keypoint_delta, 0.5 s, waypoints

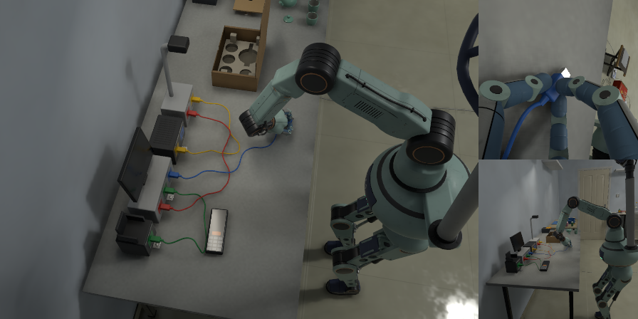R 185 1318 990, 53 67 53, 85 -38 -38, 10, tips 0 -16 146, 5 3 145, -14 9 147. Base. Camera 1338, 1 85 53, 100 -1 0

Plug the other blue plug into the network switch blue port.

R486444481487493515473500528t500510495i492495495m512491493 B500500500
